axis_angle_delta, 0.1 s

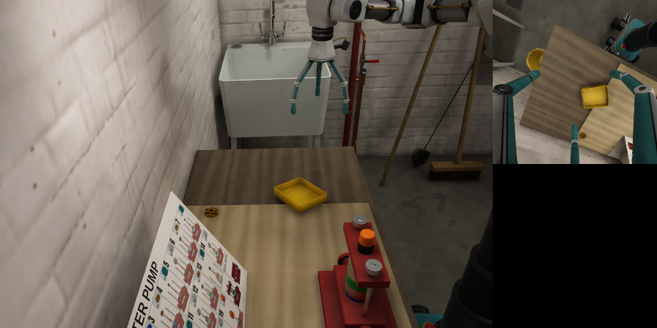R 477 -345 260, 0 0 -100, -2 100 0, 160, tips 0 -86 200, 75 43 200, -75 43 200. Camera 521 776 788, 14 -82 -56, -99 -14 -5

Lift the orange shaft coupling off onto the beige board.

position: -0.1 0.4 0.2; rotation: 0.02 0.06 1.00 0.6; gripper: 14.2; thumb: 0.0 1.1 0.0; index: -0.9 -0.5 0.0; middle: 0.9 -0.5 0.0
